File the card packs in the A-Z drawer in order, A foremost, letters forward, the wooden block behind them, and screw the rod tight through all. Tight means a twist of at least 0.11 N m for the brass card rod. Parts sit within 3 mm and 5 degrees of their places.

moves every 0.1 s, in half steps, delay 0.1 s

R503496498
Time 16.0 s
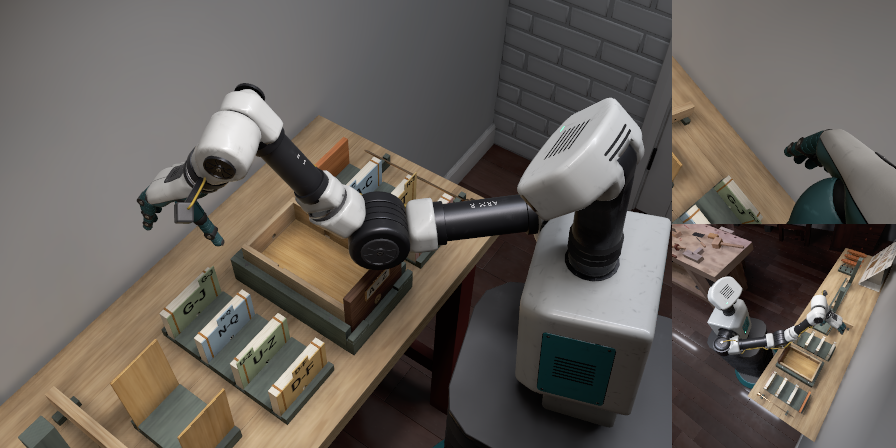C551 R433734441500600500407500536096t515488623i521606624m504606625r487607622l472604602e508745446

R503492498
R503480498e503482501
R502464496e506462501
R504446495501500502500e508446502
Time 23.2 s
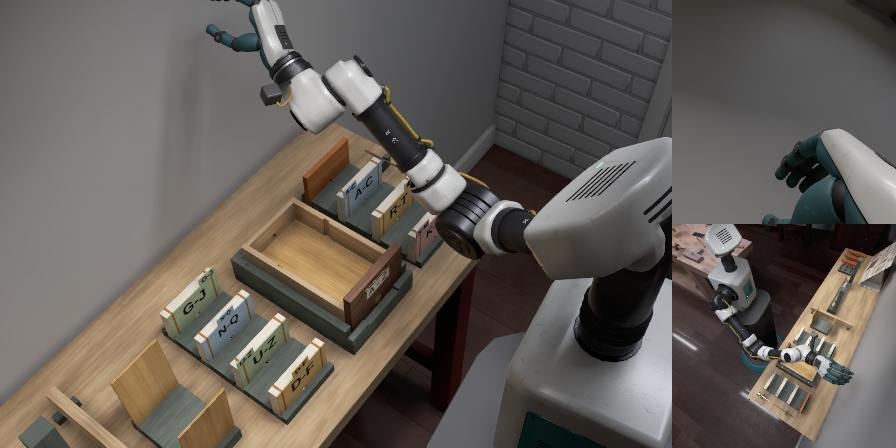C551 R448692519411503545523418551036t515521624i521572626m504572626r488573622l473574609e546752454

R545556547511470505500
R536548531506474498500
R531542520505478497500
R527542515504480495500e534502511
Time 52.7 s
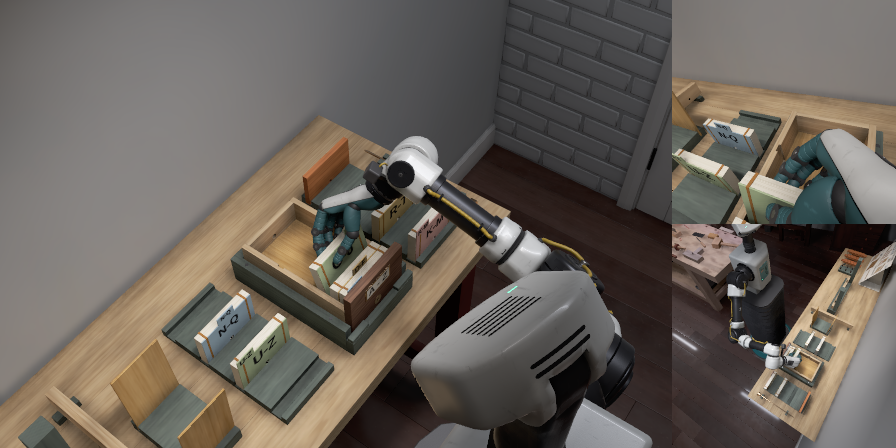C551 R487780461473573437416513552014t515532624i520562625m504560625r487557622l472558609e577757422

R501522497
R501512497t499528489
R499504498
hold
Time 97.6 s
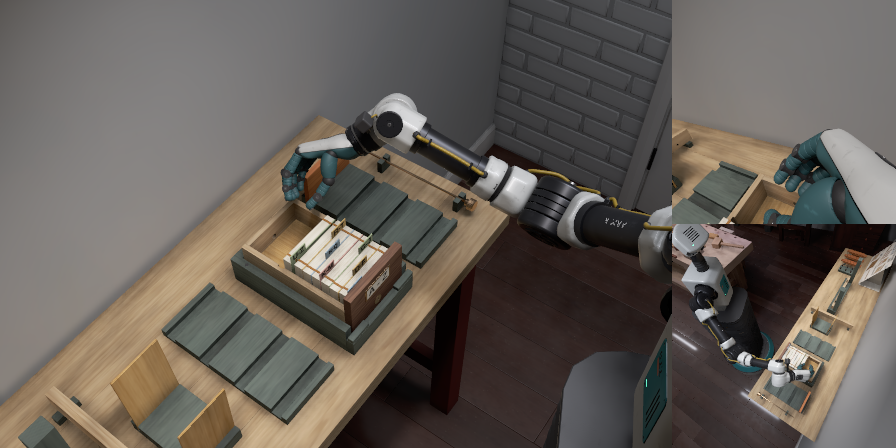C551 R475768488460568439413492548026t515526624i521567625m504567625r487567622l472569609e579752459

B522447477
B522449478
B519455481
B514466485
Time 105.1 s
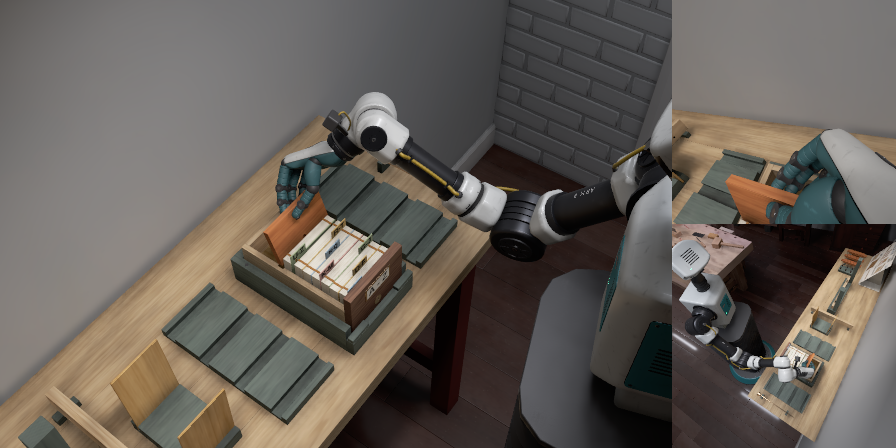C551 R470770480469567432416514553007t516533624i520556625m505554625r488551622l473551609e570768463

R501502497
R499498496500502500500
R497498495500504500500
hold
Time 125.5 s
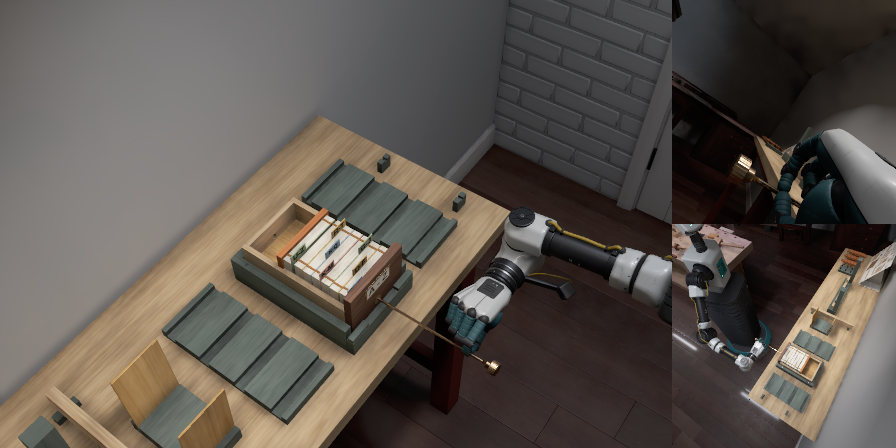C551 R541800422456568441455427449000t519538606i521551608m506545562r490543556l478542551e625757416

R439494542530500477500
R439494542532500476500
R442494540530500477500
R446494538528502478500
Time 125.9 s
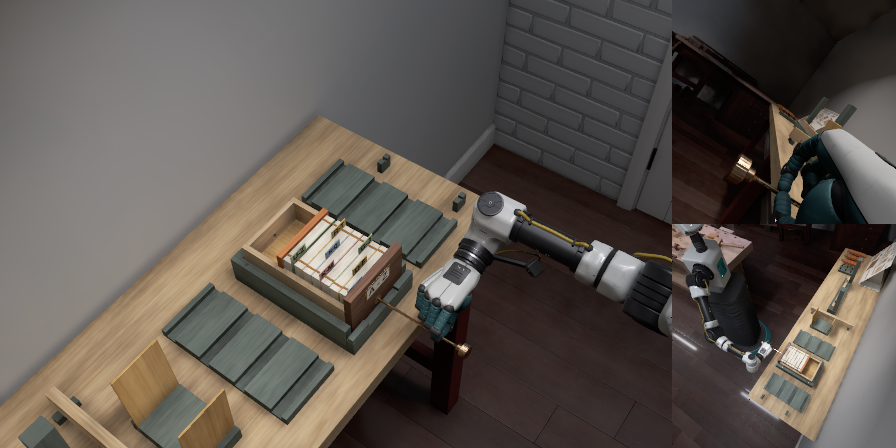C551 R529801431468584456446445436000t519538606i521551608m506545562r490543556l478542551e611756416

R456496531524500481500
R465496524521500485500
R482496513
hold
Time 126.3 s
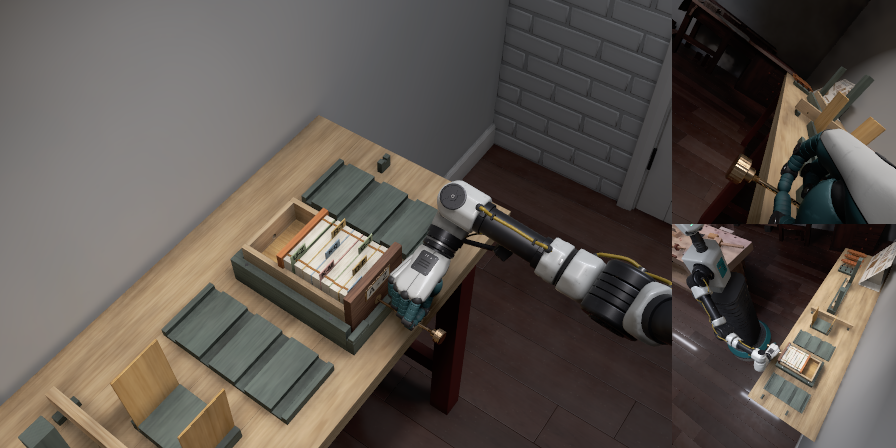C551 R520801438479593470440464429000t519538606i521551608m506545562r490543556l478542551e596753415

R502494499502500499500
hold
hold
hold
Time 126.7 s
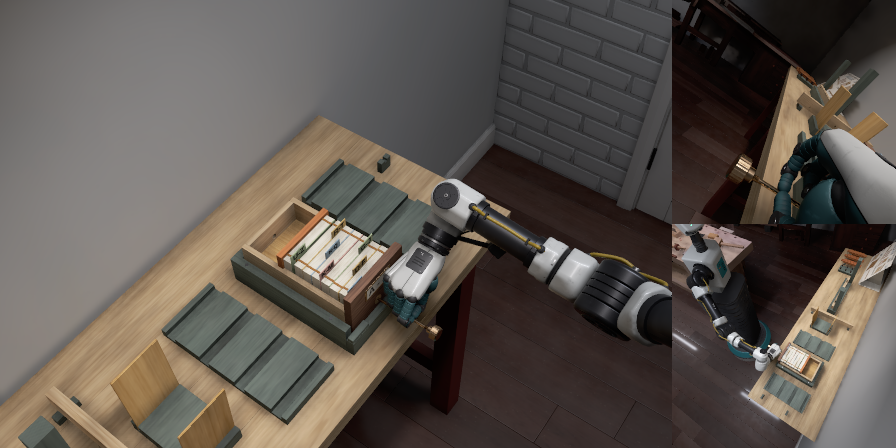C551 R520801439481594473439467428000t519538606i521551608m506545562r490543556l478542551e595753415

Rt502506497i500495497
R502496496t499500500i500499500
Rt500498500i500502500
Rt500496500i500504500
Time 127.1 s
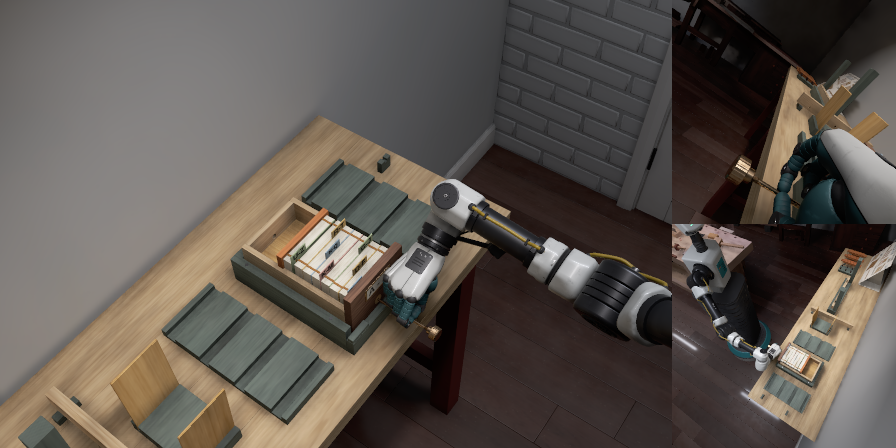C551 R519801439481594473439467428000t518537607i521551608m506545562r490543556l478542551e595753414

Rt500491500i499513500m500499503r500499502l500499501
Rt499493501i498511500m500499506r500498506l501498504
Rt499497500i498507500r500499504l501499503
Rm500500506r500497504l501499505
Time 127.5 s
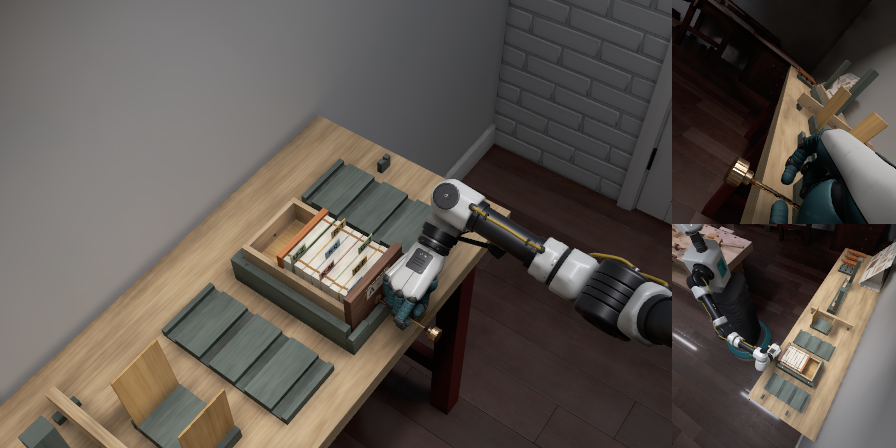C551 R520801439481594473439467428009t518529607i519563608m506544567r490542560l478541554e595753414

Ri499500500m500500506r500498504l500500503
Rm500499505r500499505
Rl500500502
Rm500500501
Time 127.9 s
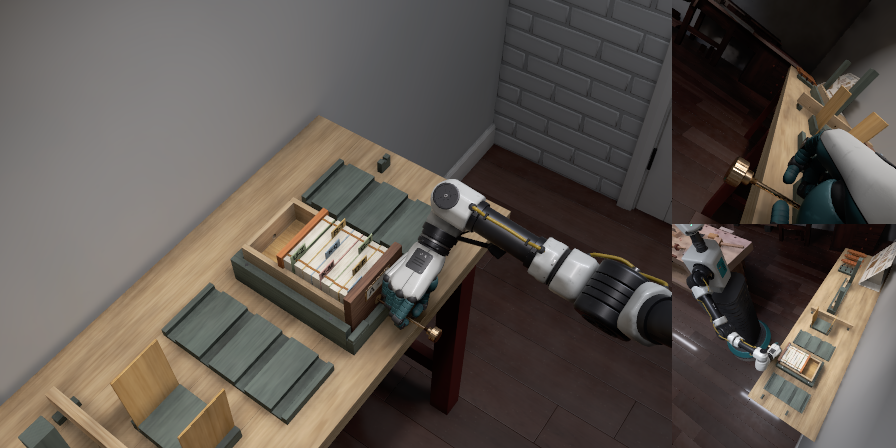C551 R520801439481594473439467428008t518530607i518564608m506543573r490540565l478540557e595753414

hold
Rl501499501
Rt500497504i498504506
Rt500486514i497517515
Rt501472517i497532515
Rt500465511i499534507
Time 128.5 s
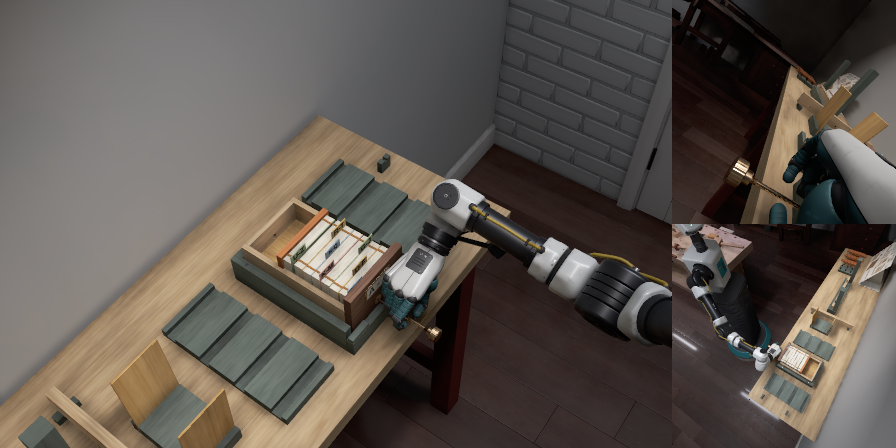C551 R520801439481594473439467428017t518525613i516571617m506544574r490540566l479539559e595753414

Rt499473503
Rt497486499i501510499
Rt498495499
hold
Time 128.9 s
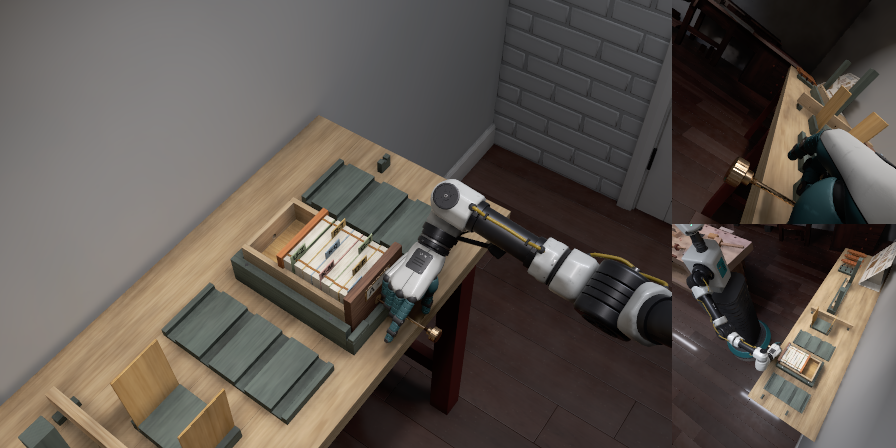C551 R520801439481594473439467428071t516489623i515606624m506544574r490540566l479539559e595753414

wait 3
R504496495513500505500t500503501i500494502
R507496493527502511500t500511501i500482502
R514496488536504514500t500511501i500484501
R517494483537506515500t499512500i500489500
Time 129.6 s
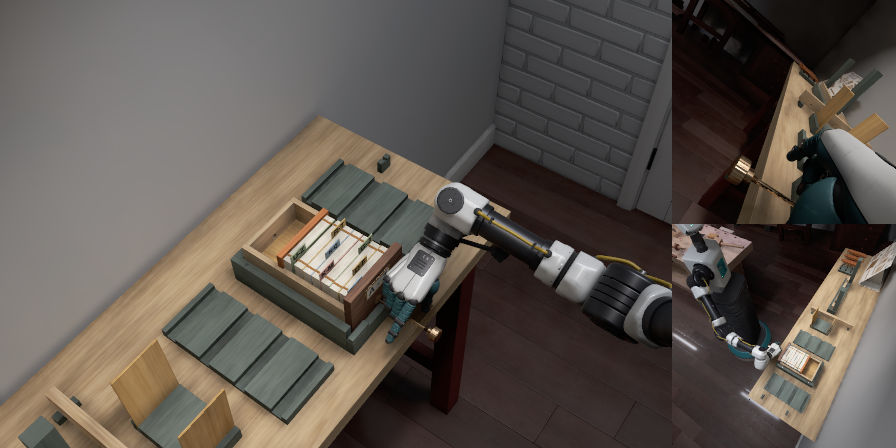C551 R520801439477596481440471426063t516493624i515598626m506544574r490540566l479539559e600756414

R520496479537506515500t499511500i500490500
R520496479537506515500t500512500i500488500
R521496478537506515500t500512500i500489500
R523496477539504517500t500510500i500495500
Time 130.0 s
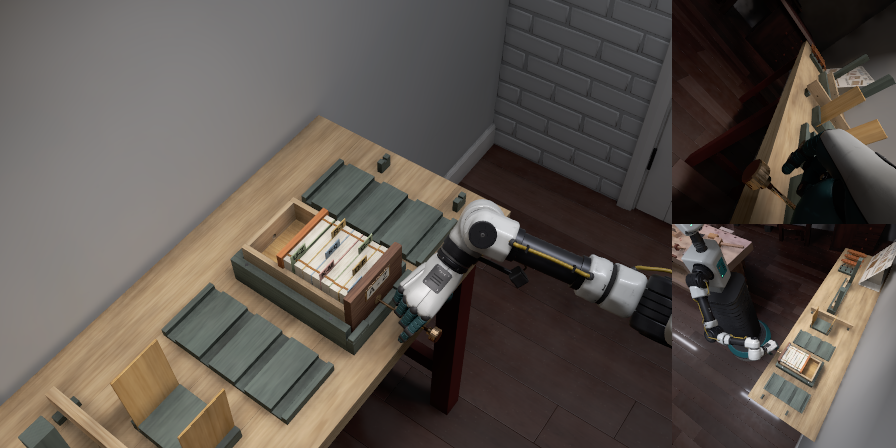C551 R523801437468594506439484423039t515508625i515581626m506544574r490540566l479539559e618761413

R525498476537502515500t500510500i500495500
R525498476537502515500t500499500
R523498477537500515500t501505499i501489498m500500499r500501498l500500499
R521500478539500517500t500501499i500498499m500500501r500501500l500500501
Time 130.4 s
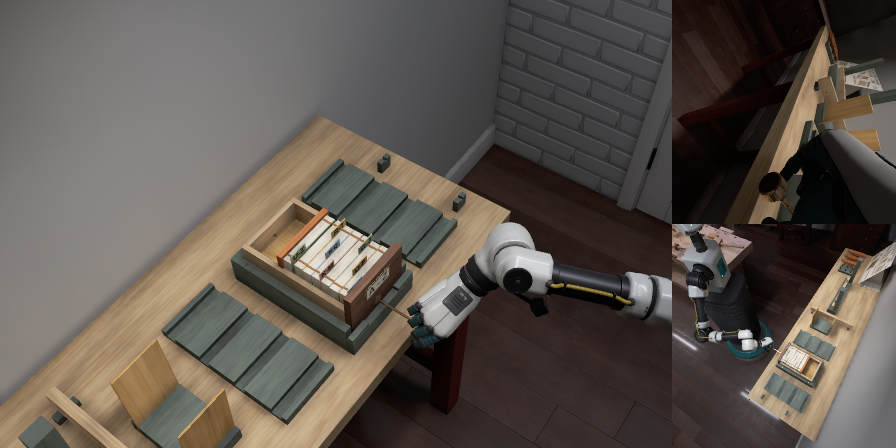C551 R527800434458586531438498422025t515519625i515573626m506544574r490540566l479539559e634761411

R521500481539498517500t500509499i500494499m500500499r500500499l500500499
R519500482539496514500t499502500i499504501m500500501r500500501l500500501
R516500484539494514500t500504500i500497500m500500499r500500499l501500500
R513502486537494515500t500498501i500504501m500500501r500500501l500500501
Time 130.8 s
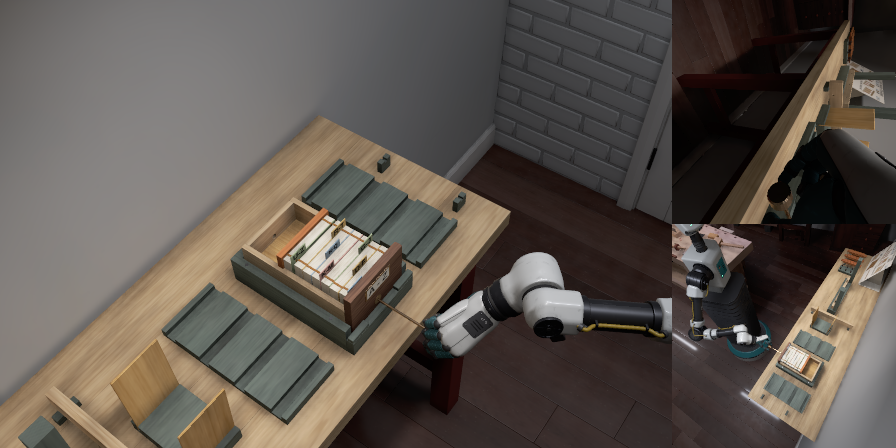C551 R531800431449570551439511422017t515524624i516568625m506544574r490540565l479539559e645763405

R509504492537494515500
R504504495537492515500i499503500
R501504494539490514500
R502504496538490513500
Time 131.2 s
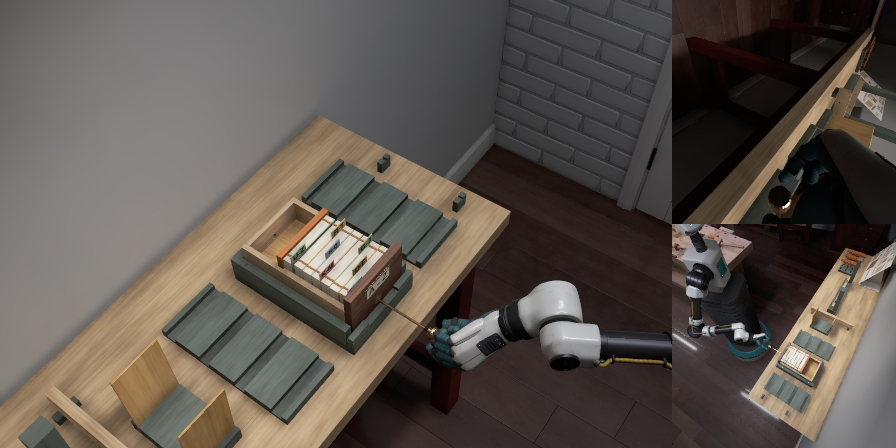C551 R533800430440549563440525424021t515522625i515571626m506543574r490540566l478539560e650768395

R501504497538490513500
R502504499536488514500
R500504500536486514500
R500504500536484514500
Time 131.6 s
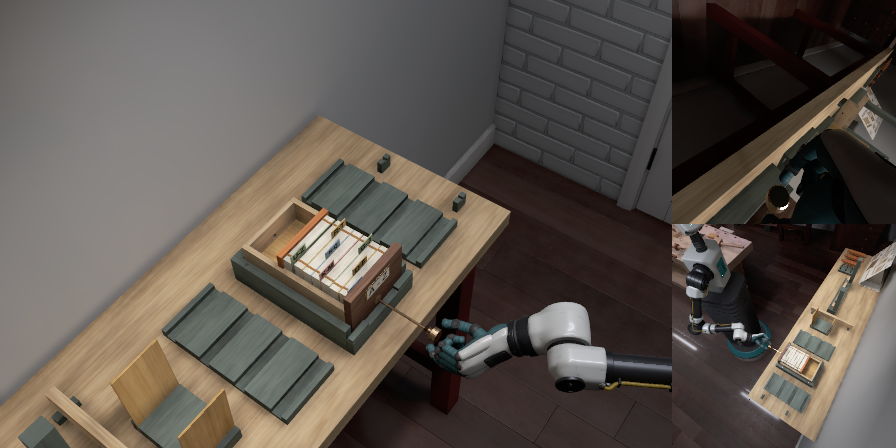C551 R533800430431526568443539428021t515522625i515571625m506544574r490540566l478539560e653771387

R500504500535484512500
R500502500534484511500
R500500500523488506500
hold
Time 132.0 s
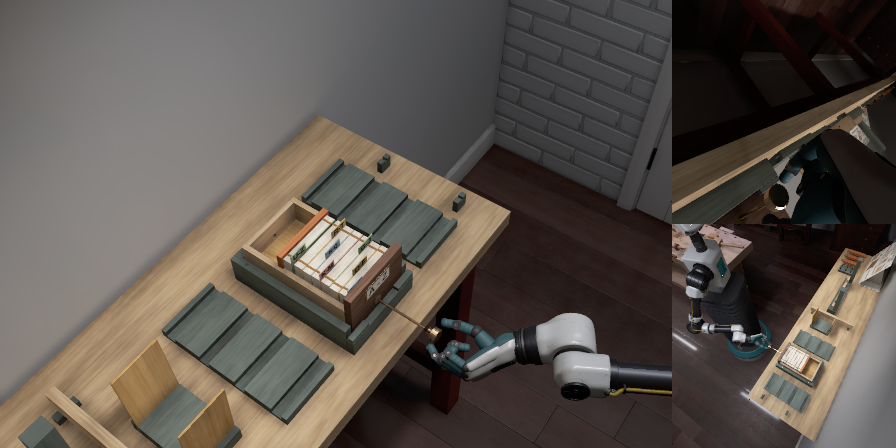C551 R533800430423503564446551432021t515522625i515571625m506544574r490540566l478539560e655771385

hold
hold
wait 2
R496498498
R493498497
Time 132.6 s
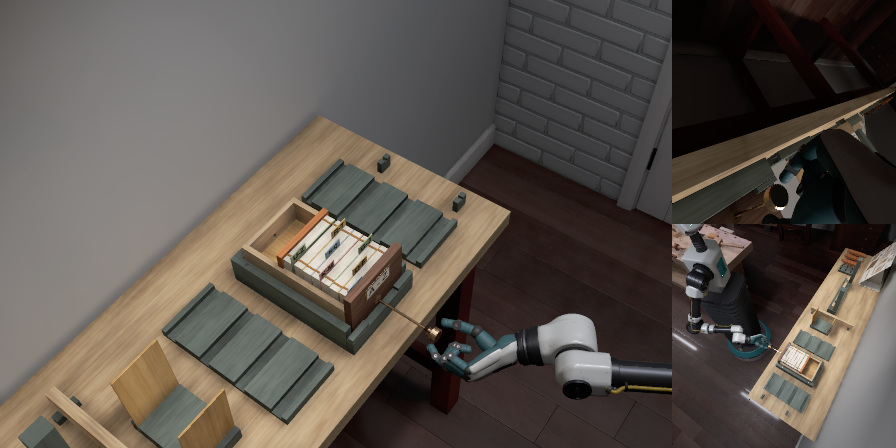C551 R533800430421500562448553433021t515522625i515571625m506544574r490540566l478539560e655770386

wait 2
R499498498
hold
Rt500507499i500496500
hold
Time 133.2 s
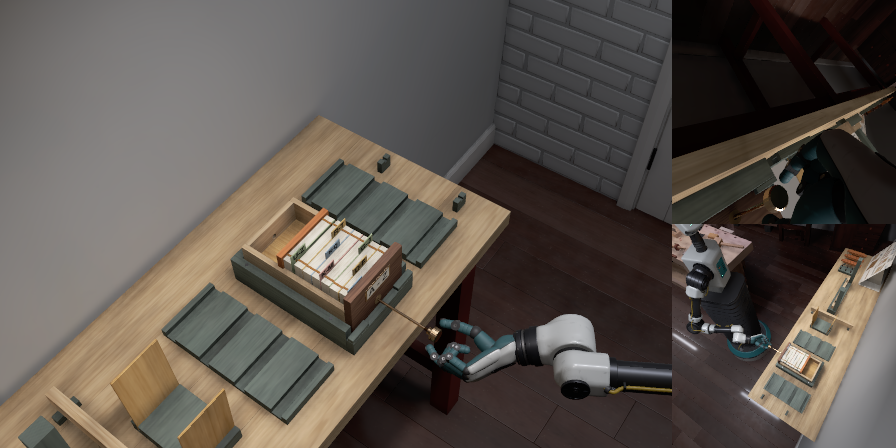C551 R533800430421500562448553433021t515522625i515571625m506544574r490540566l478539560e655771386

Rt500506500i500496500
Rt500503500i500496500
Rt500503500i500496500
Rt500499500i500495500
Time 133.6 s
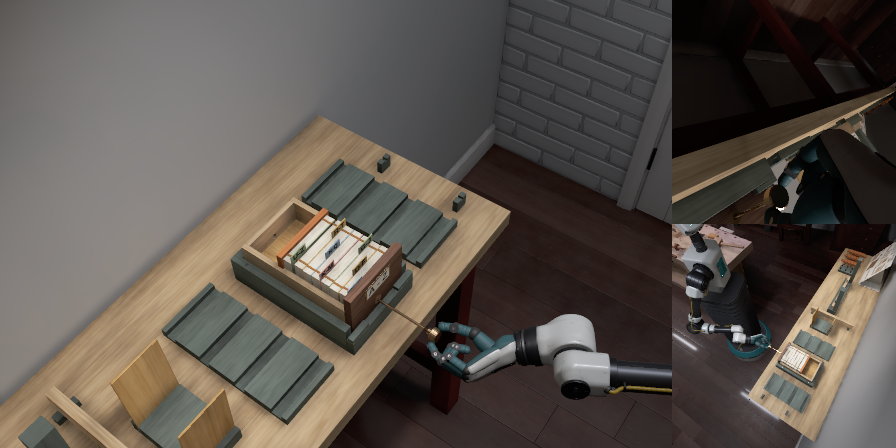C551 R533800430421500562448553433012t515528624i515566625m506543574r490540566l478539560e655771386

Rt500501500i500499500
Rt501506499i501495499m500500499r500500499l501500499
Rt501512497i502491497m500500497r500500497l501500497
Rt501514496i502488496
R494496502m500500497r500500497l501500497
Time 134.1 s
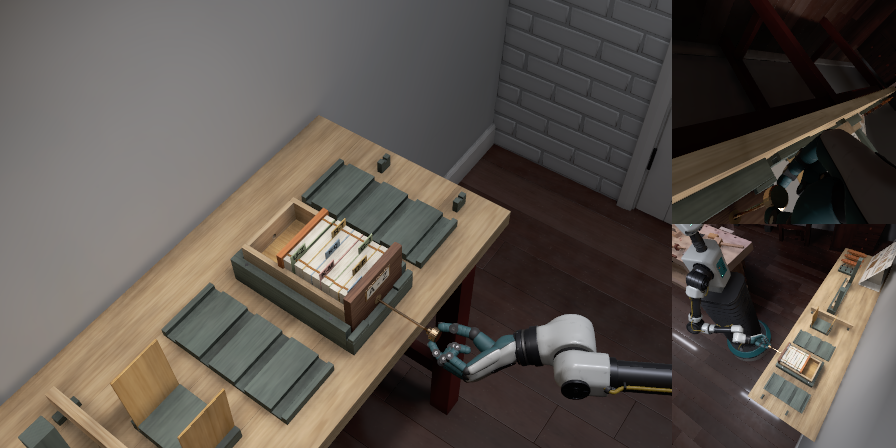C551 R533800430421500562448553433010t515529624i516564625m506544573r490540565l479539559e655771386

R487494509i501488497m500500497r500500497
R472494522500502500500m500500497r500500497l500500498
R452494536m500500497r500500497l500500498
R440496544
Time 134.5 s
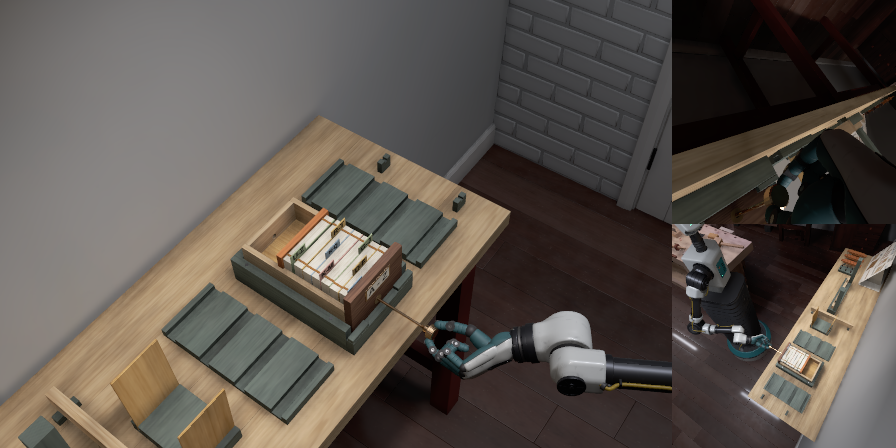C551 R531800432422500562447553433009t515530624i515564625m507544569r490540561l479539555e652771387

R435494547i502487496m500500497r500501497l500501498
R442496543
R453496535m500500497r500501498l500501498
R468498524500500500500
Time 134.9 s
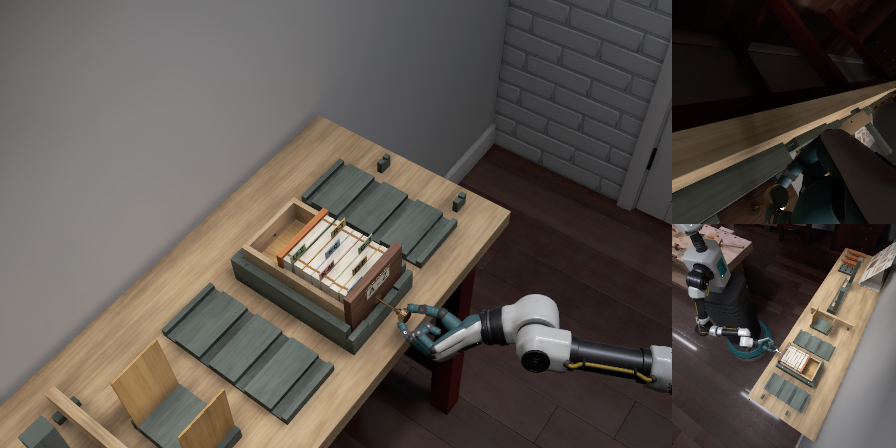C551 R519800441422500562447553434009t515530624i515564625m507544566r490541558l479540553e639774390

R477496516m500501498r499501498l500501499
R482496513
R485498510
R490498507
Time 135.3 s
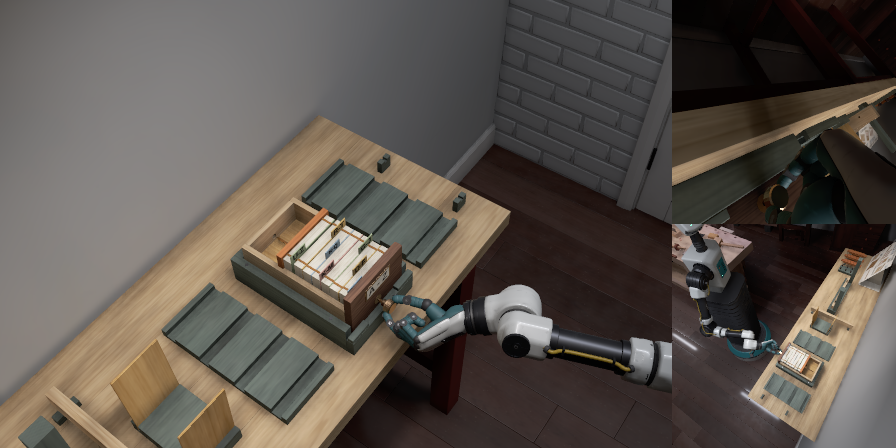C551 R513800445422500562447553434010t515530624i515564625m507545563r490542556l478541551e633775392

hold
hold
R501498497503500498500t501510498i501491498r500501500
R501498497510500493500t500503499i500497499
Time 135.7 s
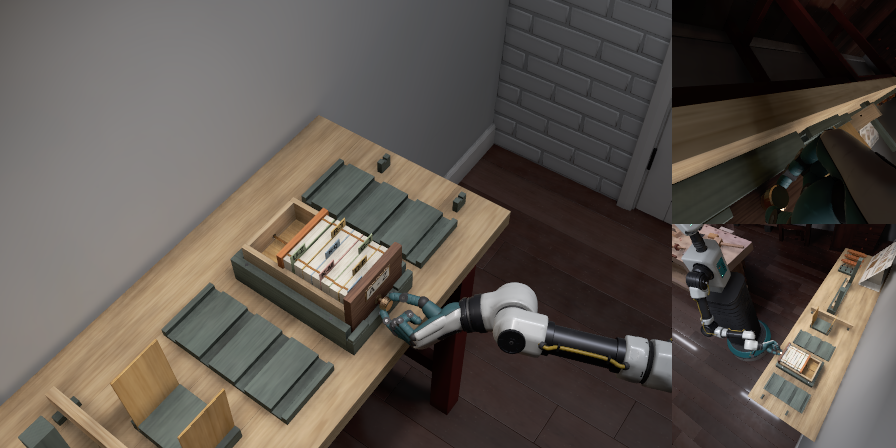C551 R512800446422500562447553434010t515529624i515563625m507545563r490542556l478542551e631775393

R501498497528500478500t500499500i500501500r500499500
R501498497545500464500t500497500i500503500r500499500
R501498497557500453500t500497500i500503500
R498496497569500445500
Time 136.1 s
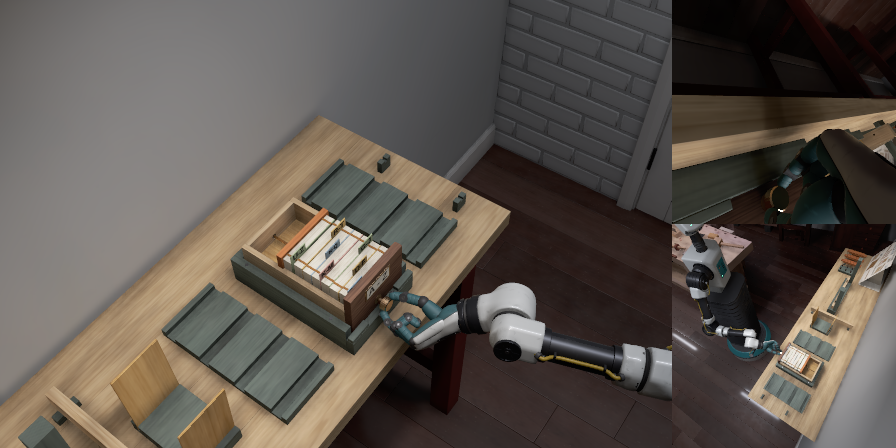C551 R513800446421500562455569444013t515527624i515565625m507545563r490541556l478542551e629777389

R499496498579502438500
R499496498585502434500m500500502r500500501l500499501
R501496497586502431500i500501500m500499505r500499502l500498504
R499496496584502432500m500500506r500499506l500499503
